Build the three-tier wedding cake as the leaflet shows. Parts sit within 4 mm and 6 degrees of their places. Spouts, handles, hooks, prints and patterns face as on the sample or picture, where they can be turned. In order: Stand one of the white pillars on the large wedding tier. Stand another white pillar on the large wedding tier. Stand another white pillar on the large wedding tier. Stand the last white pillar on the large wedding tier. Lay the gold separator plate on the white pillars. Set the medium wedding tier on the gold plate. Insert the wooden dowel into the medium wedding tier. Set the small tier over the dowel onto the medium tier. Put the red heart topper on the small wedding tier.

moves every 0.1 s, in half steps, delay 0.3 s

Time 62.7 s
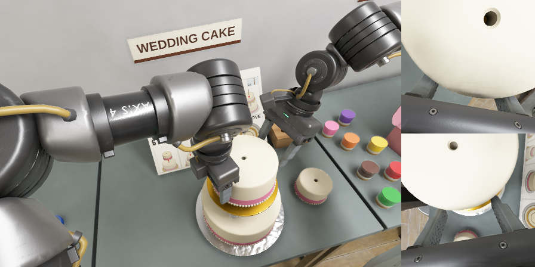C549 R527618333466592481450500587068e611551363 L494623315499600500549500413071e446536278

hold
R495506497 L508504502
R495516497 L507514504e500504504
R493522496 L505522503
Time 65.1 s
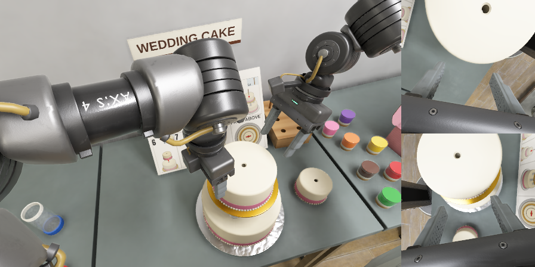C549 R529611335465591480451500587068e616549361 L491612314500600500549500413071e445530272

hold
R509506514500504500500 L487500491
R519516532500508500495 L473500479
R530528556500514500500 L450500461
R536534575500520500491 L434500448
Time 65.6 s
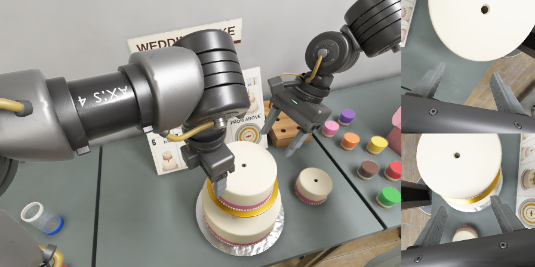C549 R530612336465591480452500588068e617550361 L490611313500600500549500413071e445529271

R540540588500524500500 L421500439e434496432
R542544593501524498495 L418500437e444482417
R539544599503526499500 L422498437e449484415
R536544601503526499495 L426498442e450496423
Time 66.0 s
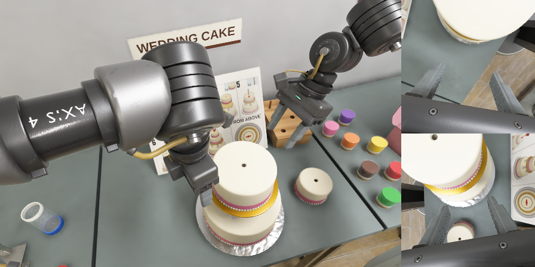C549 R536617348462591484461501592058e626557362 L480611306500600501549500413071e433529261

R531544601501526498500 L442500455
R527546606501526498494 L457500469
R522546606500526500500e504522505 L479500485
R521548608502528501495
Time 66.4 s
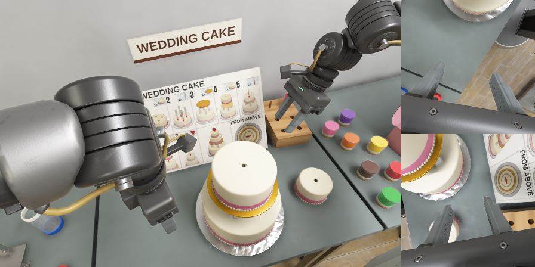C549 R544626368461592491478500597048e632564362 L464611294500600501549501413071e422528246

R517546608503526499500
R510544607503526499495 L502500501
R503542607501526498500
R499542607501526498496
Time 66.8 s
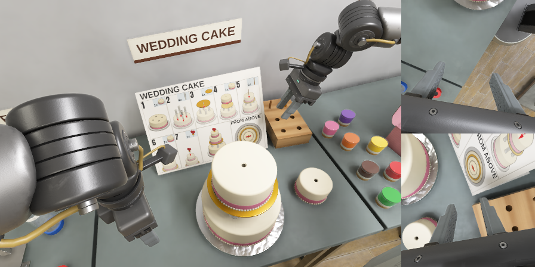C549 R549636389460592498496501600037e631569363 L460611291500600500549500413071e420528243

R495542605503526499500
R493538597502524501500e443516518
R494530578502518501500e450512515
R492518554503512499500e459508510
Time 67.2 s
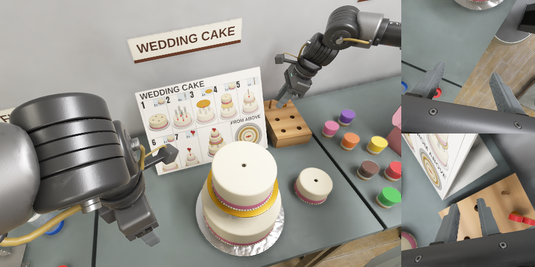C549 R550646413462592505516501599028e623573367 L460611291500600500549500413071e420528243

R493508528
R497502510502504501497
hold
hold
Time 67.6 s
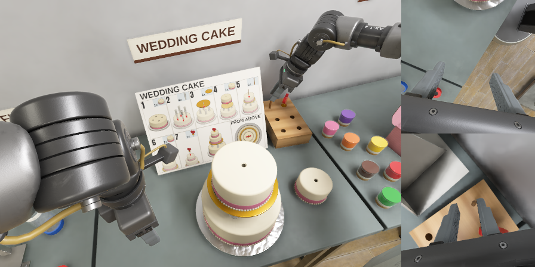C549 R549651424463592509525500597028e614575370 L460611291500600500549500413071e421529243

hold
hold
hold
hold
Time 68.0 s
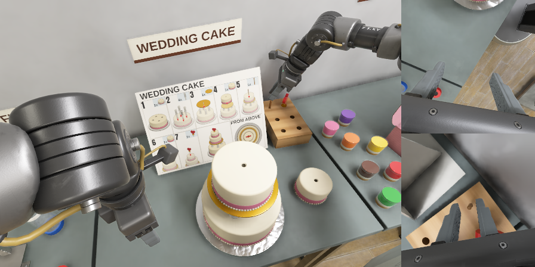C549 R549651425462592510526500597025e615576370 L460611291500600500549500413071e421529243

R499518497
R501536498
R501550498
R500546500
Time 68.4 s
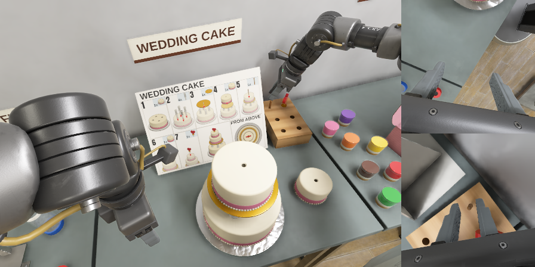C549 R549652425462592510526500597025e615576370 L460611291500600500549500413071e420529243

R500528500
R501510498
hold
R501500498500500500475
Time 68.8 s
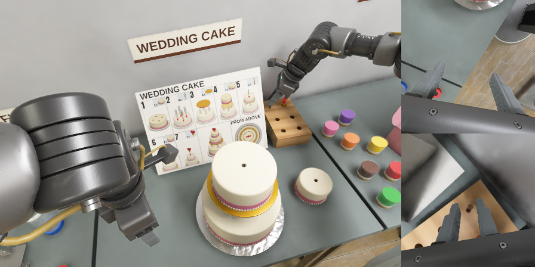C549 R549661425462592510526500597025e614581370 L460611291500600500549500413071e420529243

R500500500
hold
hold
hold
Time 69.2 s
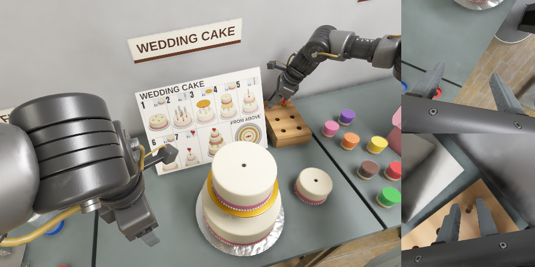C549 R549661424462592510526500597025e615581370 L460611291500600500549500413071e420529243

hold
hold
hold
R500480500
R500460500
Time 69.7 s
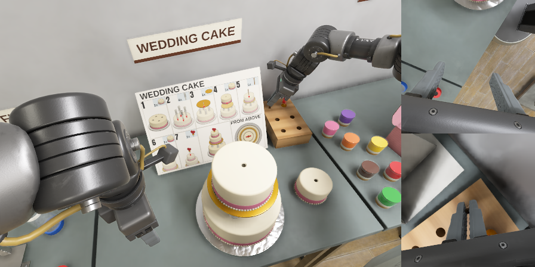C549 R549661424462592510526500597006e615581370 L460611291500600500549500413071e420529243

R500438500
R500426496500498500500
R498416479500490500500e505446491
R494418454498480499500
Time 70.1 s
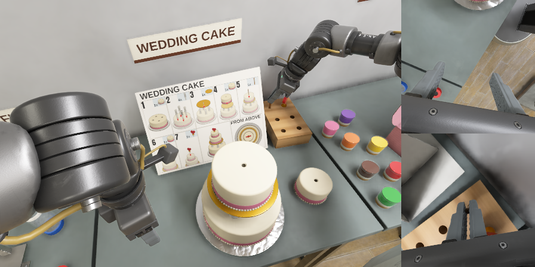C549 R549654424462592510526500597006e615578370 L460611291500600500549500413071e420529243

R492424428498474499500
R490432410500472500500
R490438398500470500500
R489442395498470499500
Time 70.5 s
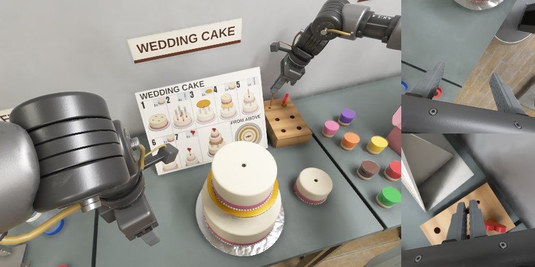C549 R548636414461592505512500599006e618568367 L460611291500600500549500413071e420528243

R487444394498470499500
R485446393498470499500
R481446393498470499500e512468486
R476446393498470499500e502466487
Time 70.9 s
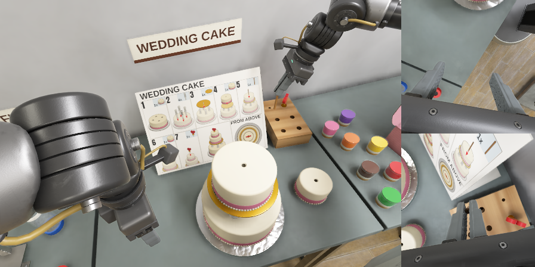C549 R546624393461592497492499600006e625562364 L460611291500600500549500413071e420528243

R471446395498470499500e492464489
R465446397497470501500e482464491
R459444400497470501500
R455444405498472499500
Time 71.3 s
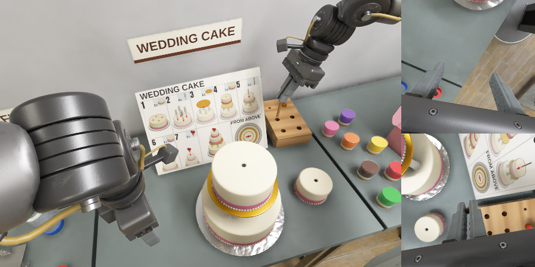C549 R541614375463592491475500597006e626556361 L460611291500600500549500413071e420528243

R451446407500472500500
R446446409500470500500
R442446412499470502500
R437446412497470501500e431452485
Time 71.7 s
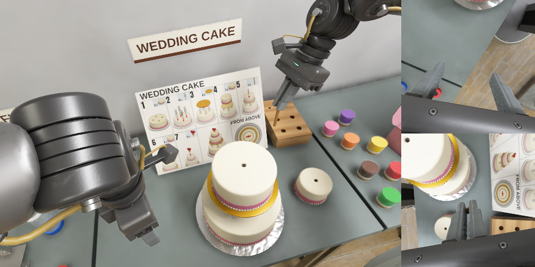C549 R531602354466592483454500589006e619548360 L460611291500600500549500413071e420528243

R437454413498470499500e427452480
R437462412500468500500
R441480418500464500500
R451502430499466502500
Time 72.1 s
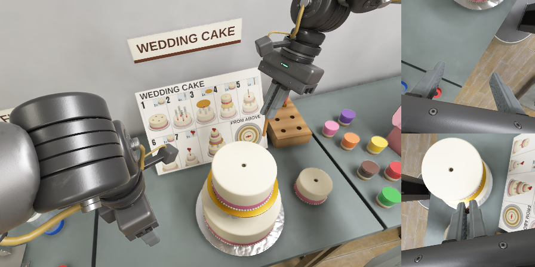C549 R520593338470592476438500578006e605538357 L460611291500600500549500413071e420528243

R467524454499472502500
R484532478499480502500
R496524494
hold
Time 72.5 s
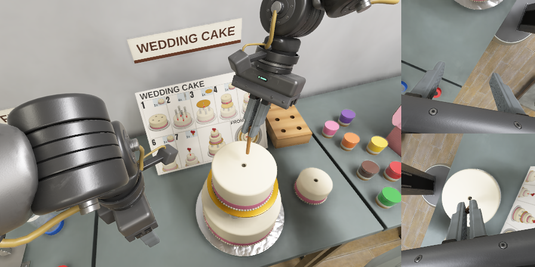C549 R509593323476592469421500561006e591535356 L460611291500600500549500413071e421528243

hold
hold
hold
R500510500
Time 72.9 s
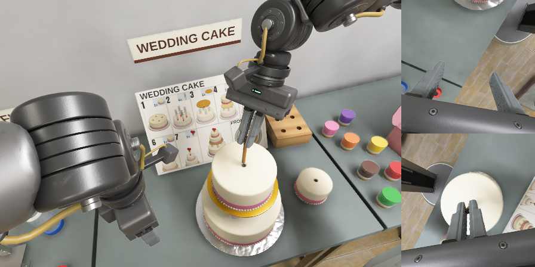C549 R509595323477592468419500559006e589537357 L460611291500600500549500413071e420528243

R501520498
R501530498
R500534500
R500544500
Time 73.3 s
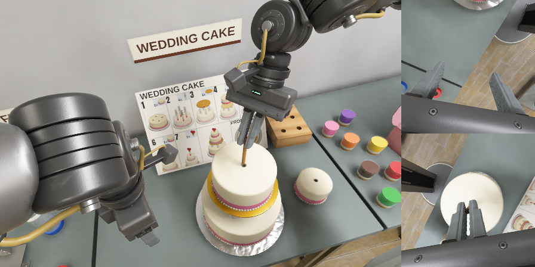C549 R509597323477592468419500559006e589538357 L460611291500600500549500413071e420528243

R500556500e494526515
R499560502
R499554502
R498544499
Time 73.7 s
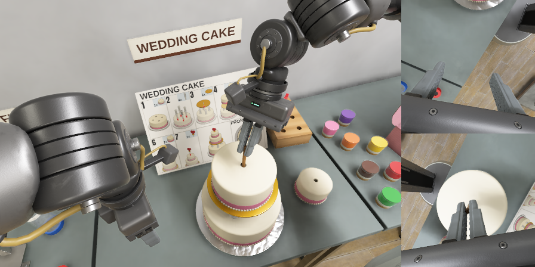C549 R509605323477592469419500559006e588542360 L460611291500600500549500413071e420528243

R498534499
R498522499
R498522499
R498522499499500497500
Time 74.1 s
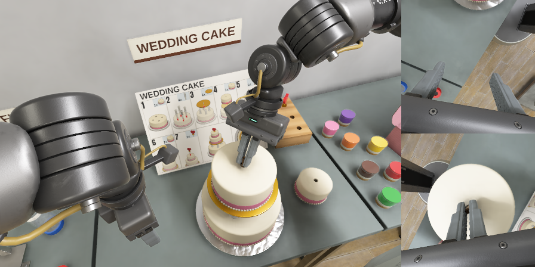C549 R509612323477592468419500559006e587546362 L460611291500600500549500413071e420528243

hold
hold
R500510500499500497520
R500502500
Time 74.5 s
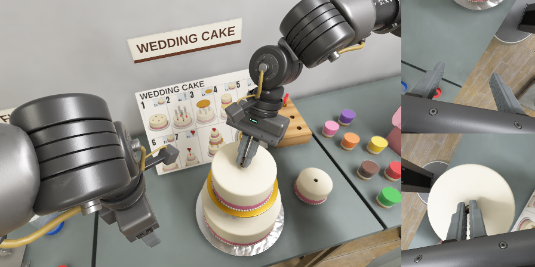C549 R509612323476592469419499559006e587546362 L460611290500600500549500413071e420528243

R498496499
hold
hold
hold
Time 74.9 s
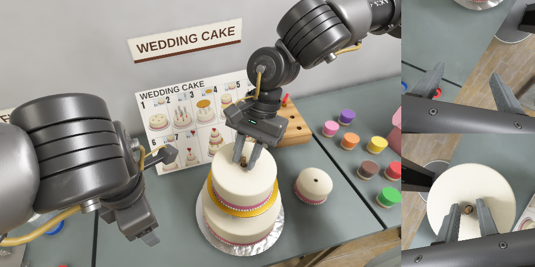C549 R509613323478592468419501559026e587546362 L460612291500600500549500413071e420528243

hold
hold
hold
hold
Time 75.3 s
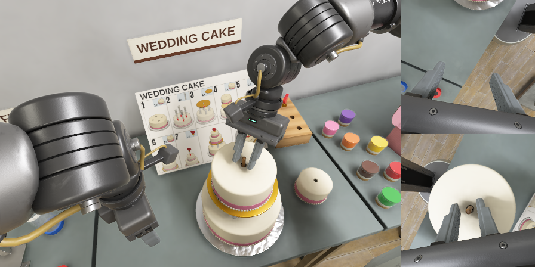C549 R509612323478592468419500559026e587546362 L460611291500600500549500413071e420528243

R501480498
R505462503500498500511
R525456522502492501500
R551466542503484499515
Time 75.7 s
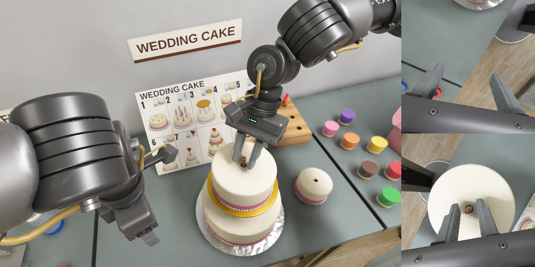C549 R509610323478592468419501559026e587546362 L460611291500600500549500413071e420528243

R572492562503480499500e567490496
R585518571503480499510
R594536566504480497500
R600542556504480497509
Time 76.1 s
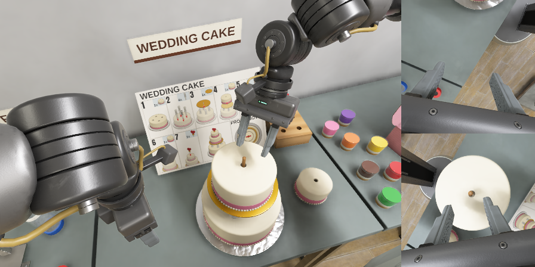C549 R520605332481593467413500550054e596542360 L460611291500600500549500413071e420528243

R603542535504480497500
R610542518504480497510
R610544500504480497500e585526492
R607552488504480497511e584520485
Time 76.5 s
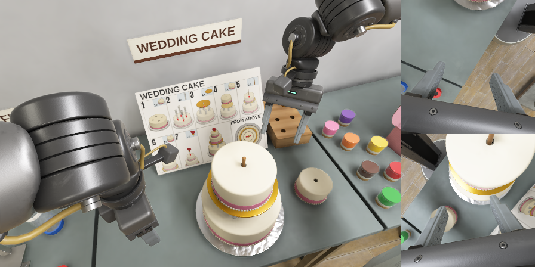C549 R538613341486593467408500539066e612547361 L460611291500600500549500413071e420528243

R594568483503478499500e569528488
R575586485503478499510
R553602489504478497500
R537612494505480498509
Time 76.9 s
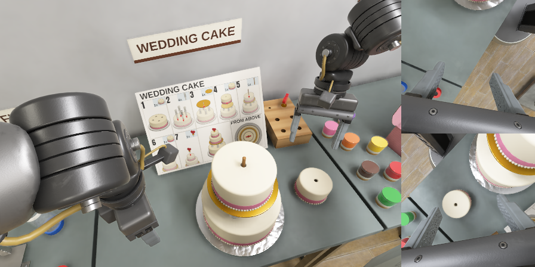C549 R559623340491594468403499525087e629552359 L460611291500600500549500413071e420529243

R523612498504480500500
R514604498503482499504e479550523
R507584499503486499500
R503560499503492499500
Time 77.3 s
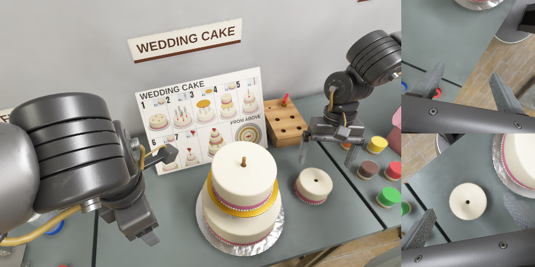C549 R568645338496595469401500510106e631564362 L460611291500600500549500413071e420528243

R500530500502496501500
hold
hold
hold
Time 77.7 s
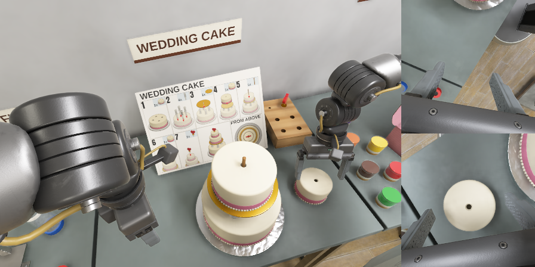C549 R569659338499595470400500503110e627571365 L460611291500600500549500413071e421529243

hold
R500516500
R501536498
R503556499
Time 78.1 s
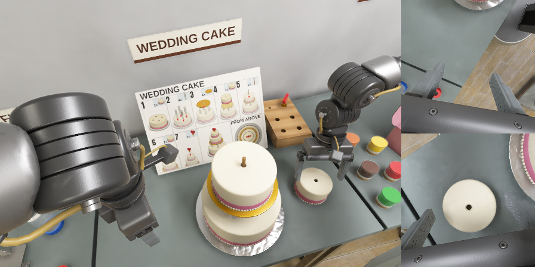C549 R569659338499595470400500503110e627571365 L460611291500600500549500413071e421529243

R500566500
R500562500
R500548500
R500526500e492512503
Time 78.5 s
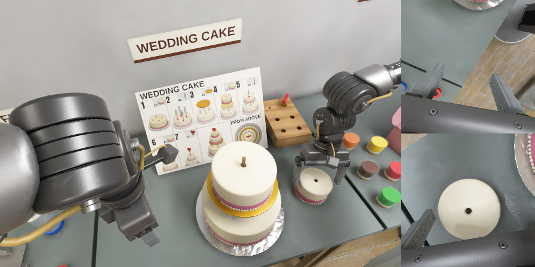C549 R569668338499595470400500503110e626578367 L460611291500600500549500413071e421529243

R500510500
hold
R501500498500500500497
hold
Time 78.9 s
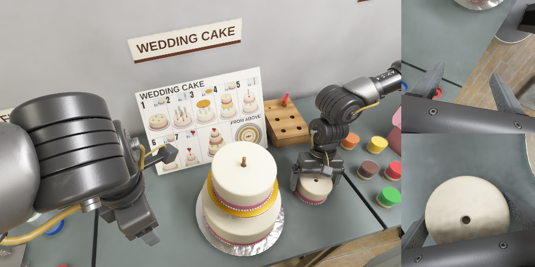C549 R569675338499595470400500503110e624581368 L460611291500600500549500413071e420528243

hold
R500498500500500500497
hold
R500500500500500500497
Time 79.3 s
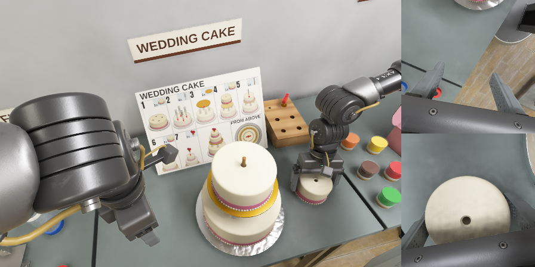C549 R569675338499595470400500503104e624581368 L460611291500600500549500413071e420528243

hold
R500500500500500500497
hold
R500500500500500500497
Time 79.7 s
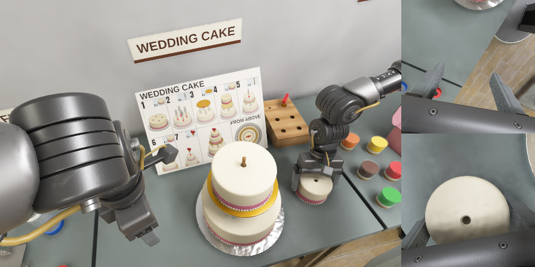C549 R569675338499595470400500503098e624581368 L460611291500600500549500413071e420528243

hold
R500500500500500500497
hold
R500500500500500500497
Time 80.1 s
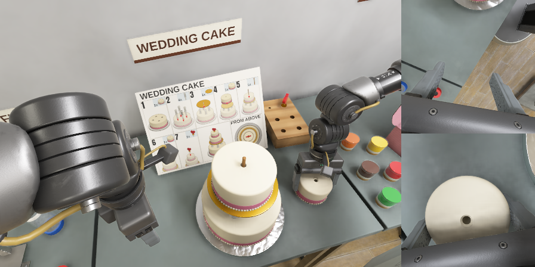C549 R569675338499595470400500503095e624581368 L460611291500600500549500413071e420528243

R500500500500500500497
hold
R500500500500500500497
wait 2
R500482500
R498458499
R496426498
R495402497
R490390497e509428482
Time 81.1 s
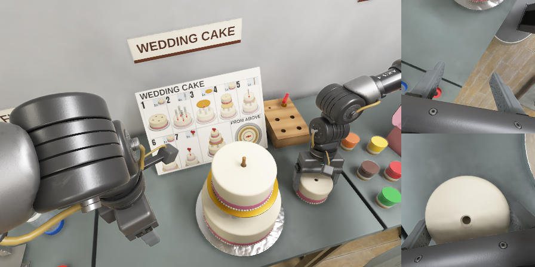C549 R569671338499595470400500503095e625579368 L460611291500600500549500413071e420528243

R485386494e501424480
R477384493e492426480
R469384491e488426480
R461388489e477426479
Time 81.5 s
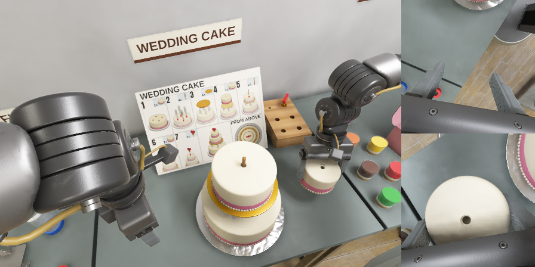C549 R567648337499595470400500503095e627566364 L460611291500600500549500413071e420528243

R453392487
R445400485
R435406482500500500500
R422412480
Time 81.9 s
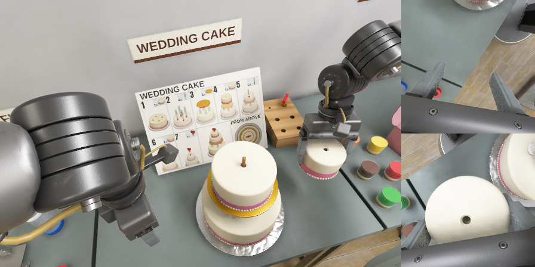C549 R560628336499596470400500503095e623551360 L460611291500600500549500413071e420528243

R414420478
R409432476e414446478
R404440473e410450474
R399446473
